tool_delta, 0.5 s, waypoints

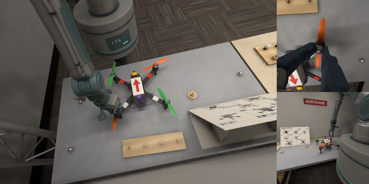R -192 567 197, -1 100 -1, -98 0 22, 22. Base. Camera 684, -11 89 45, 99 12 0

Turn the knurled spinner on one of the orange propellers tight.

R493496499500499578478 B500500500
